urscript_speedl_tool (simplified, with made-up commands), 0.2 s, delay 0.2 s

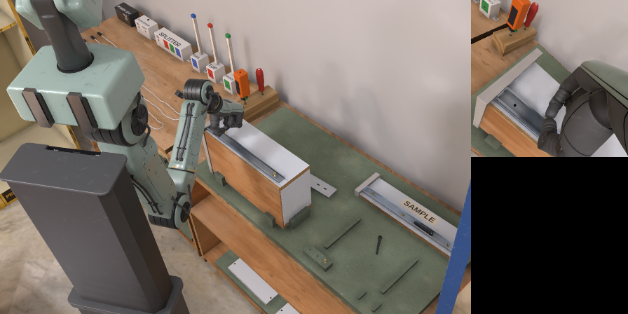R -190 1223 1307, -11 99 -10, 66 14 74, 0, tips 23 45 129, 25 65 131, 8 54 76, -14 51 68. Base. Camera 2252, -9 71 69, 99 13 0

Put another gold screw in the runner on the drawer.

speedl(in_tool([-0.129, -0.021, 0.000, 0.40, 0.19, 0.02]), a=5)
rq_move(255)
set_thumb([0.000, 0.000, 0.000])
set_index([0.000, 0.000, 0.000])
set_middle([0.000, 0.000, 0.000])
set_ring([0.000, 0.000, 0.000])
set_base([0.000, 0.000, 0.00])
